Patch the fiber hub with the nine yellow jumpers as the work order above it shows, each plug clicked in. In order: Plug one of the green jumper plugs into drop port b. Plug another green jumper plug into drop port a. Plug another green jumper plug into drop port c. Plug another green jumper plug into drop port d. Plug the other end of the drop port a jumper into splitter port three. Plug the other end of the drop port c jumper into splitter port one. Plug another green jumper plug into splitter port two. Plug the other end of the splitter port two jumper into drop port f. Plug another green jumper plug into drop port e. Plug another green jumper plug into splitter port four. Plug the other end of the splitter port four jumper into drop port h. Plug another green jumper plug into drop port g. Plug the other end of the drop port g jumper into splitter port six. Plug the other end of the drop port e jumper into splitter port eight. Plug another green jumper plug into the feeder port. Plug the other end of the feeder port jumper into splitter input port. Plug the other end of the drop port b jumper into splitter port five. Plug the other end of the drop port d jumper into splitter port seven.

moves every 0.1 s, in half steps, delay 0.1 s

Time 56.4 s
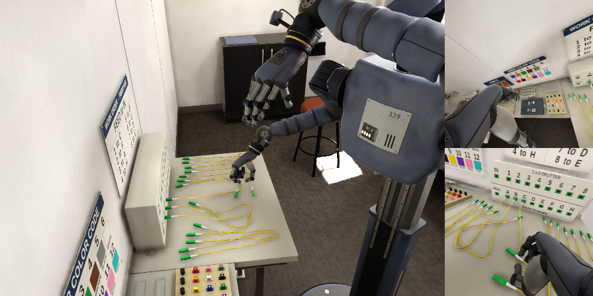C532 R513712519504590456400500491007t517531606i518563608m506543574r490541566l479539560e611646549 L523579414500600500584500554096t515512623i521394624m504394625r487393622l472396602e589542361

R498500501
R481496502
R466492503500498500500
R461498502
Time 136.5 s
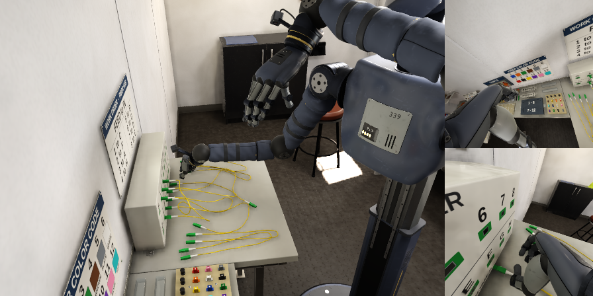C532 R446712539456590496491500600009t517530607i518565608m506543574r490540566l478539559e551668516 L523579414500600500584500554096t515512623i521394624m504394625r487393622l472396602e589542361

R495500546t500501500
R497500537
R499498521
hold
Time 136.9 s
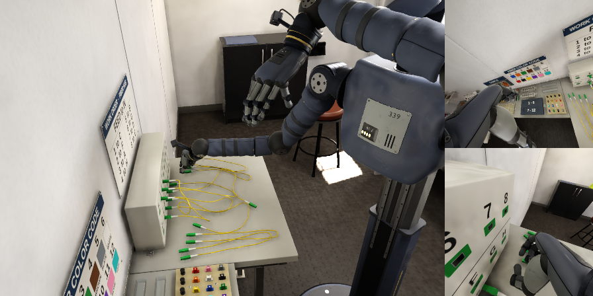C532 R445712549456590496491500600008t517531607i518565608m506544574r490540566l478539559e549666520 L523579415500600500584500554096t515512623i521394624m504394625r487393622l472396602e589542361

hold
hold
R493502479
R486506460e486500484
R484508450
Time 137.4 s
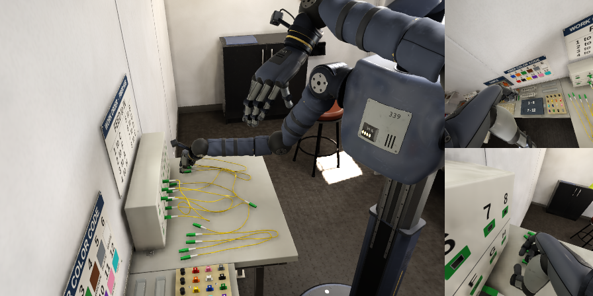C532 R444712547456590496491500600008t517531607i518565608m506544574r490540566l478539559e549666520 L523579415500600500584500554096t515512623i521394624m504394625r487393622l472396602e589542361

R484508450500498500500
R484514452
R485518458
R493528475
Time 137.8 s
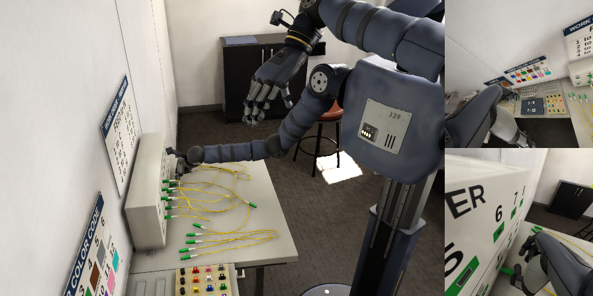C532 R440715537456590496490500599008t517531607i518565608m506544574r490540566l478539559e545666514 L523579414500600500584500554096t515512623i521394624m504394625r487393622l472396602e589542361

R498532492
R500528500
R500522500
hold
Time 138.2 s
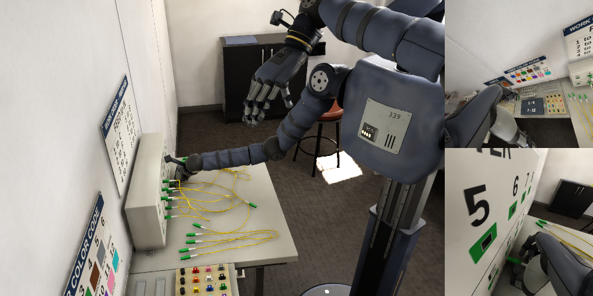C532 R439721533456590496490500599008t517531607i518565608m506544574r490540566l478539559e543666511 L523579414500600500584500554096t515512623i521394624m504394625r487393622l472396602e589542361

R500502500
hold
Rt500504500i500496500
hold
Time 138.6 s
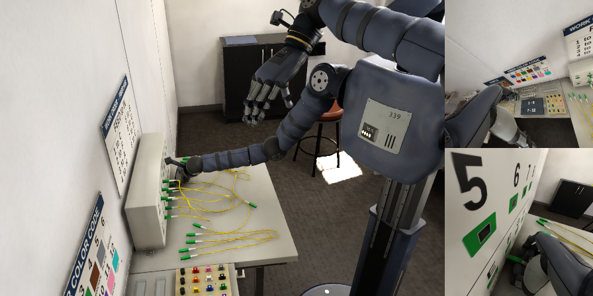C532 R439723533456590496490500599008t517531607i518565608m506544574r490540566l478539559e543666511 L523579414500600500584500554096t515512623i521394624m504394625r487393622l472396602e589542361

hold
Ri500496500
Rt500501500i500496500
Rt500501500i500496500
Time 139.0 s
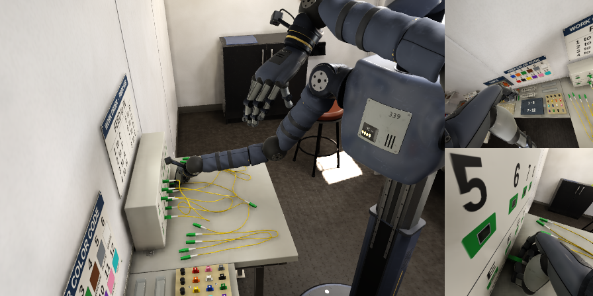C532 R439722533456590496490500599002t517535607i518560608m506544574r490540566l478539559e543666511 L523579414500600500584500554096t515512623i521394624m504394625r487393622l472396602e589542361

Rt500502500i500496500
Rt500503500i500498500
Rt500500499i500498499r500500499
Rt501503497i501495497m500500497r500500497l501500498
Rt501506495i502493495
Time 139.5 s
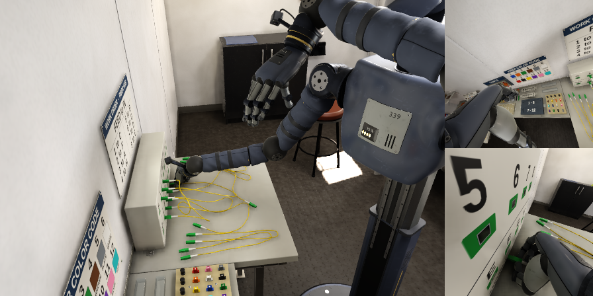C532 R439722533456590496490500599000t517536607i518558609m506544574r490540566l478539559e543666511 L523579414500600500584500554096t515512623i521394624m504394625r487393622l472396602e589542361

Rt501506496m500500497r500500497l501501497
Rt500507497i501493496m500500497r500500497
Rt501507497m500500497r500500497l501500498
Rm500500497r500500497l500500498
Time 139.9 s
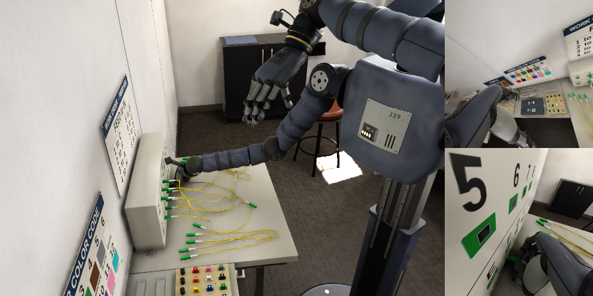C532 R439722533456590496490500599000t518536605i519556607m506544571r490540563l479540556e543666511 L523579414500600500584500554096t515512623i521394624m504394625r487393622l472396602e589542361

Rm500500497r500500497l500500498
hold
Rm500500497r500501497l500501498
hold
R502498499t501508496i502491495m500500497l500501498
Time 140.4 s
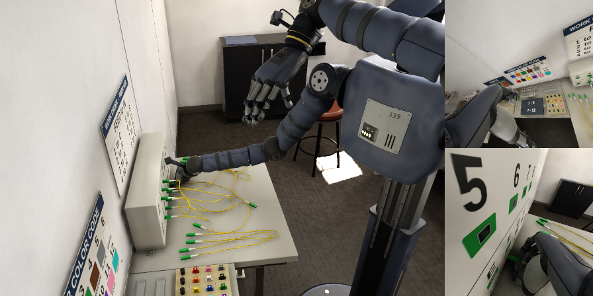C532 R439722533456590496490500599000t518536606i519557607m506544566r491540559l479540554e543666511 L523579414500600500584500554096t515512623i521394624m504394625r487393622l472396602e589542361

R513484500t502514493i503486492m500501498r499501499
R526468503t502518490i504483489l500501499
R533460505t502518489r499501499
R537456503t502519489i504482488r500502499
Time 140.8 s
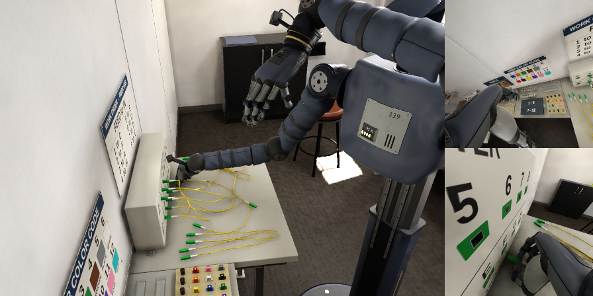C532 R442719534456590496490500599000t518536606i519556608m506545563r490541557l478541552e546667512 L523579414500600500584500554096t515512623i521394624m504394625r487393622l472396602e589542361

R542456500504498498500m500500499
R541458499508498498500e541508521
R507480497507498501500
R466506494
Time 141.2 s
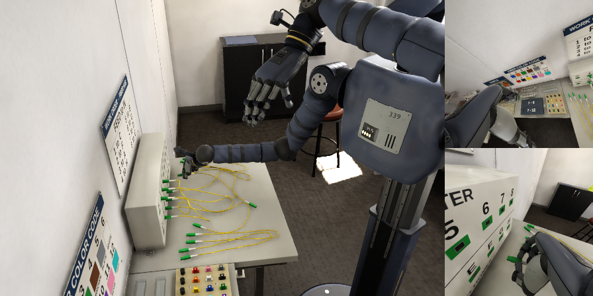C532 R451709534457590498489497599000t517536606i519556608m506545563r490543556l478542551e555669516 L523579414500600500584500554096t515512623i521394624m504394625r487393622l472396602e589542361

R451516494
R456514496
R477508498
R495500498
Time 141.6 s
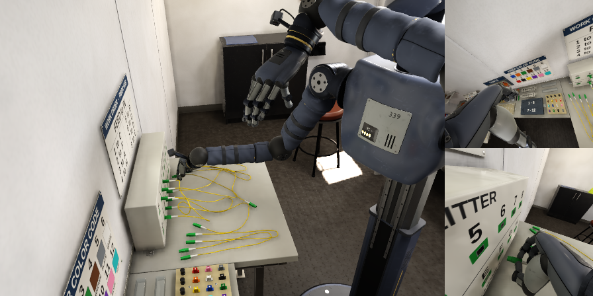C532 R442711533456590499488496599000t517536606i519556609m506545562r490543556l478542551e548667513 L523579414500600500584500554096t515512623i521394624m504394625r487393622l472396602e589542361

hold
hold
hold
R498502501500502500500
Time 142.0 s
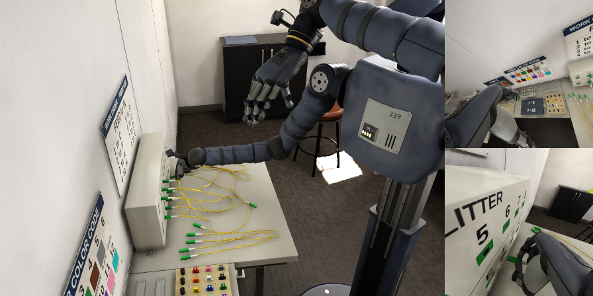C532 R442711533456590499488496599000t517536606i519556609m506545562r490543556l478542551e547667513 L523579414500600500584500554096t515512623i521394624m504394625r487393622l472396602e589542361

R498502501500506500500
R500500500500508500500
R500500500500506500500
R500500500500506500500
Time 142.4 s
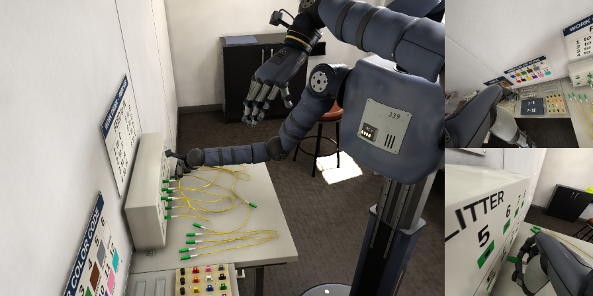C532 R441712533456590500492496600000t517536606i519556609m506545562r490543556l478542551e546667512 L523579414500600500584500554096t515512623i521394624m504394625r487393622l472396602e589542361

R500500500500506500500
R497500499500506500500
R497500499500506500500
hold
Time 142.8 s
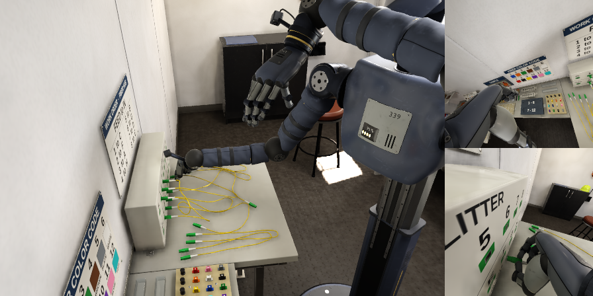C532 R441712533456590502496496600000t517536606i519556609m506545562r490543556l478542551e544666510 L523579414500600500584500554096t515512623i521394624m504394625r487393622l472396602e589542361

hold
hold
R497500499
R493500499
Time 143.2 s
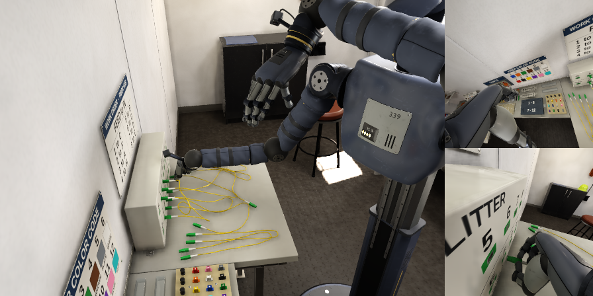C532 R441712533456590503498496600000t517536606i519556609m506545562r490543556l478542551e544666510 L523579414500600500584500554096t515512623i521394624m504394625r487393622l472396602e589542361

R491498500
R491498500t503519489i504482486
R491500500
R493500499
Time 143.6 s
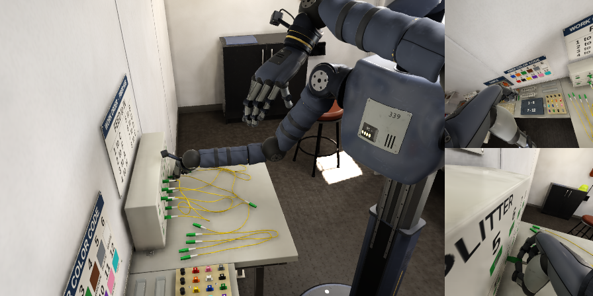C532 R439712533456590503498496600000t517536606i519556608m506545562r490543556l478542551e542665509 L523579414500600500584500554096t515512623i521394624m504394625r487393622l472396602e589542361

R492498497
R490498498
R490500498
hold
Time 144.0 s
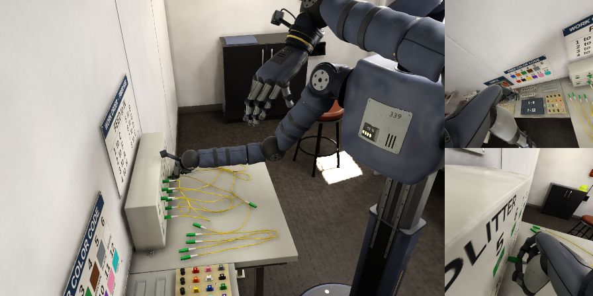C532 R438712533456590503498495600000t516536606i519556608m506545562r490543556l478542551e541665509 L523579415500600500584500554096t515512623i521394624m504394625r487393622l472396602e589542361

hold
R495498498
Rt505517490i504482487
R492498497t505515491i504484488l500500499
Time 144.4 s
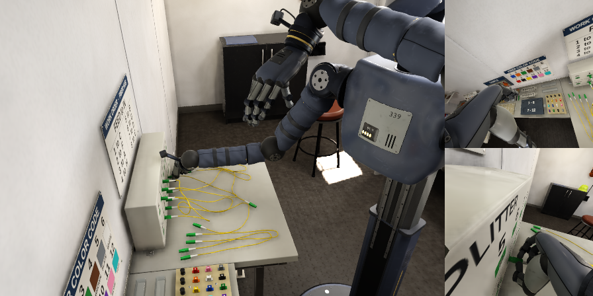C532 R438712533456590503498495600000t516537606i519556609m506545562r490543556l478542551e541665509 L523579415500600500584500554096t515512623i521394624m504394625r487393622l472396602e589542361

R488496497t505514492i503485489
R487498495t505513493i503486490
R489500496t503510495i502489493
R497502499t500503499i500496498
